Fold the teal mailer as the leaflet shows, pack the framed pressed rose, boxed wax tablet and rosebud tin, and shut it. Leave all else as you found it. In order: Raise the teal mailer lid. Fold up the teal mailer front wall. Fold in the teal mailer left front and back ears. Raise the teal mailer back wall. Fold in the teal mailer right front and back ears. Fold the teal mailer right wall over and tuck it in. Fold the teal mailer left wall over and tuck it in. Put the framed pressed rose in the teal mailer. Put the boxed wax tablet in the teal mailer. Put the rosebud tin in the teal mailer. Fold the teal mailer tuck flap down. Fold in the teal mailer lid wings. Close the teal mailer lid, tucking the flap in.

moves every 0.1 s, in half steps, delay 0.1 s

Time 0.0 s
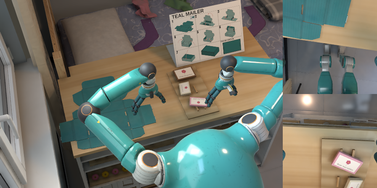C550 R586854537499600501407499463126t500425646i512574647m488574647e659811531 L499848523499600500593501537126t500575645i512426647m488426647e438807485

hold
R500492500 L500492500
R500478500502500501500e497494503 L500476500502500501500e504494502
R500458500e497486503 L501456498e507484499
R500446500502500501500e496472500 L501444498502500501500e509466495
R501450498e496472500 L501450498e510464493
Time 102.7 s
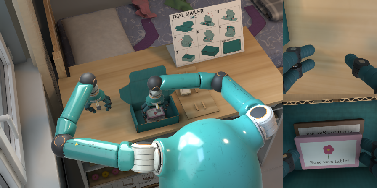C550 R506882540497600506403499475085t500447646i512549647m488549647e582827538 L442857528510599511404513475043t500530645i512471647m488470647e415813451

hold
R500504500
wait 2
Rt500509500i500493500m500493500
R500496500t500501500i500500501m500500501
R502478501t500499500i500502500m500502500
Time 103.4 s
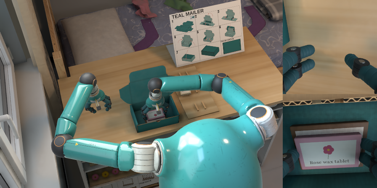C550 R506885540497600506403499475085t500447645i512549647m488549647e582828538 L442857528510599511404513475043t500530645i512471647m488470647e415813451

R503452499498500499500t500498500i500503500m500503500
R505422497t500496500i500503500m500503500
R511408497496500499500t500493500i500507500m500507500
R532430504t500487500i500515500m500515500
R554464514501500498500i500514500m500514500
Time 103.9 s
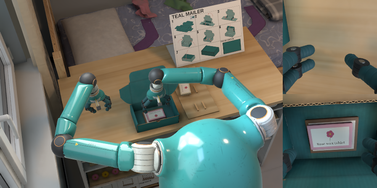C550 R508868540497600505403499475099t500440646i512556647m488556647e583821540 L442857528510599512404513475043t500530645i512471647m488470647e415813451

R590484528t500493500i500511499m500511499e588490521
R621488541502500501500t500494500
R642490548502500501500i500503500
R643496550502500501500t500498500m500501500
R632498559500494500500
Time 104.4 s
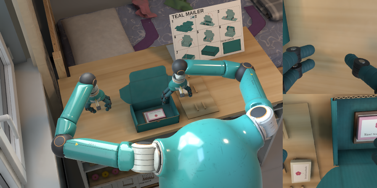C550 R537864550497600507403499475125t500428645i512570647m488570646e609819544 L442857528510599511404513475043t500530645i512471647m488470647e415813451

R620500570496486499500t500501500
R605500588493470496500
R589502599491454497500
R552504585494444498500
R516504560498438499500
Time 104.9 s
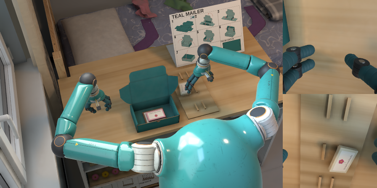C550 R565864571497600502413498451124t500429645i512570647m488570647e635815540 L442857528510599511404513475043t500530645i512471647m488470647e415813451

R489504540501428503500
R477506530503418503500
R471508522505410504500
R470508520505410504500
R472506516503420503500
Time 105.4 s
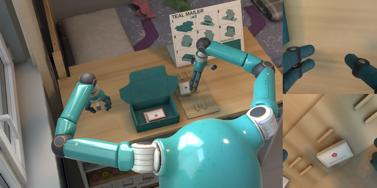C550 R561865581494600500468498405124t500429645i512570647m488570647e630815542 L442857528510599511404512475043t500530645i512471647m488470647e415813451

R477504513503436503500
R487502506503462503500
hold
R500500500
hold
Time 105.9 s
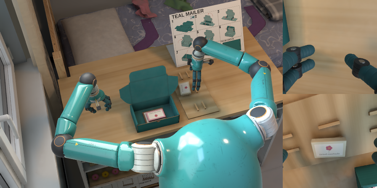C550 R557866583492600500506501400124t500429645i512570647m488570647e625815543 L442857528510599511404513475043t500530645i512471647m488470647e415813451

R496504501t500504500i500496500m500496500
R480520502t500512500i500489500m500488500e482502502
R463540502i500489500m500488500
R455550502t500509500i500489500m500490500
R458554501t500506500i500497500
R474548502i500496500m500497500
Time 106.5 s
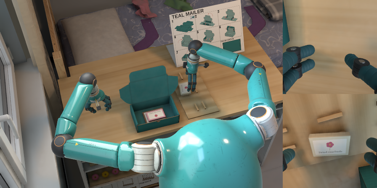C550 R551873583492600500506500400100t500441646i512558647m488558647e619818543 L442857528510599511404513475043t500530645i512471647m488470647e415813451

R489542501t500497500m500497500
R498538499t500497500m500499500
R500530500t500501500m500498500
R500516500t500510500i500494500m500493500
Rt500504500i500499500m500498500
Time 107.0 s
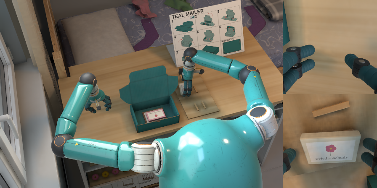C550 R547884584492600500506500400096t500442646i512555647m488554647e615823543 L442857528510599511404513475043t500530645i512471647m488470647e415813451

R500500500t500500499i500501500m500502500
hold
Rt500502500i500496500m500495500
Rt500511500i500489500m500488500
Rt500512500
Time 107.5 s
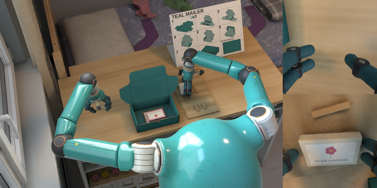C550 R547885584492600500506500400090t500446645i512553647m488552647e615824543 L442857528510599511404513475043t500530645i512471647m488470647e415813451

Rt500509500i500490500m500495500
Rt500496500i500500499m500499500
Rt500502501i500496500m500494500
Rt500510500i500492500m500490500
Rt500516499i500490499m500488499
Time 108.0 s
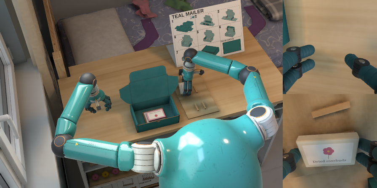C550 R547885584492600500506500400078t500450646i512545647m488545647e615824543 L442857528510599511404513475043t500530645i512471647m488470647e415813451

hold
Rt500518499i500487499m500486499
Rt500517498
hold
hold
R500462500
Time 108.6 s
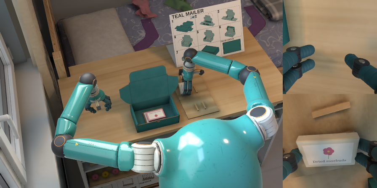C550 R547885584492600500506501400075t500452645i512544647m488544647e615824543 L442857528510599511404513475043t500530645i512471647m488470647e415813451

R500428500
R502426501500502500500
R507450498498508499500
R520464496497526497500
R535472495497544497500
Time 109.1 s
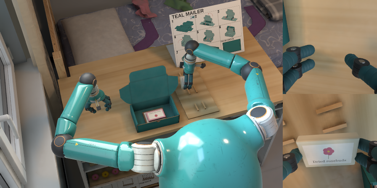C550 R548870583492600500501500400075t500452645i512544647m488544647e616818544 L442857528510599511404513475043t500530645i512471647m488470647e415813451

R547478491497560497500e546486496
R553480486497572497500
R553482482497580495500
R550486477497580495500
R541492472497574497500
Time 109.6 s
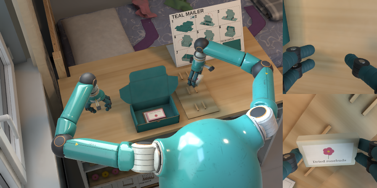C550 R561865580495600501442498419075t500452645i512544647m488544647e628815542 L442857528510599511404513475043t500530645i512471647m488470647e415813451

R525492464499566497500
R486494436501562498500
R446496408504558499500
R412500399508546501500
R389500404509534503500
